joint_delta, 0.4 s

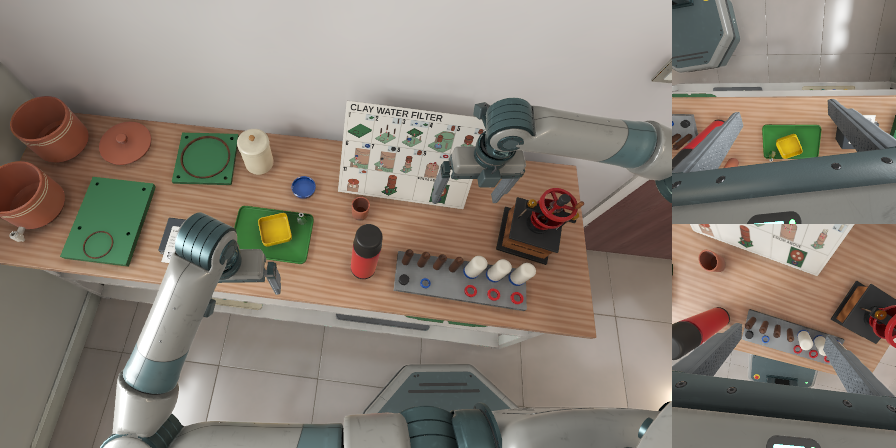R joints 101 5 -85 88 101 -96 83, 567 82 995, 0 0 -100, 0 -100 0, 123. L joints -32 84 58 119 99 -115 27, 363 563 994, 0 0 -100, 0 100 0, 128. Torso joints 613. Base. Camera 140 375 1827, 40 0 -92, -1 -100 0

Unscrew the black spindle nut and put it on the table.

R498574507556503488483425 L500501500501501500502500 B500500500
